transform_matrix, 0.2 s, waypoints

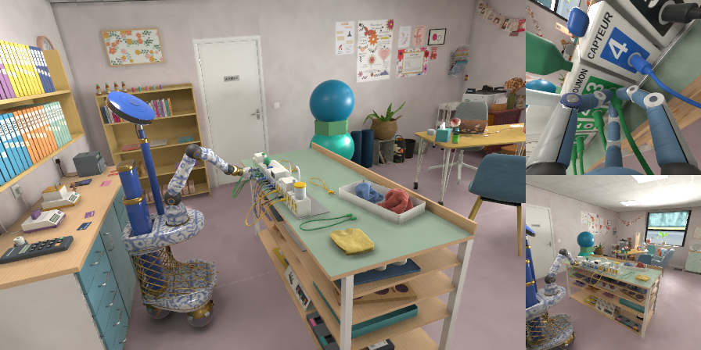R 683 153 907, 93 7 -36, -36 -3 -93, 9, tips 0 -10 144, 12 7 144, -11 8 145. Base. Camera 297 -1755 1660, 19 91 -36, 97 -24 -8
matrix: 0.079 -0.359 0.930 0.683 -0.997 -0.034 0.071 0.153 0.006 -0.933 -0.361 0.907; gripper: 0.009; thumb: 0.000 -0.010 0.144; index: 0.012 0.007 0.144; middle: -0.011 0.008 0.145
base: 0.000 0.000 0.000

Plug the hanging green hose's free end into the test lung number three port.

matrix: 0.077 -0.356 0.931 0.685 -0.997 -0.033 0.070 0.152 0.006 -0.934 -0.357 0.907; gripper: 0.000; thumb: 0.000 -0.008 0.143; index: 0.007 0.004 0.143; middle: -0.007 0.005 0.144
